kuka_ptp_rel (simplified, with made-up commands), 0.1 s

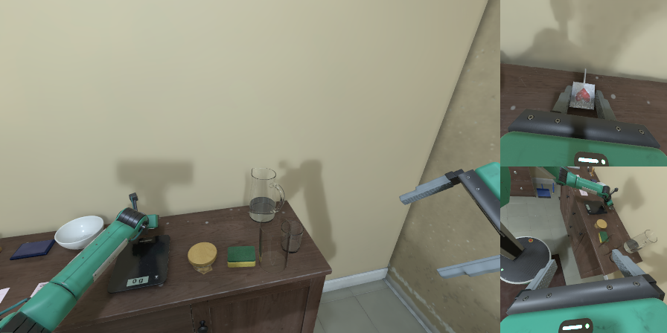R joints 72 29 -42 105 -72 89 -58, 510 -24 1214, -14 72 -67, 76 52 39, 110. L joints 3 51 12 76 -154 49 31, 562 805 820, 57 49 -67, 66 -75 1, 45. Torso joints 641. Camera 121 62 1466, 76 46 -45, 52 -85 1

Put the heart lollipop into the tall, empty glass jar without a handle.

L: PTP_REL {A1 -0.58, A2 0.98, A3 0.21, A4 1.86, A5 1.45, A6 1.47, A7 -0.60}
L: GRIP(39.5)
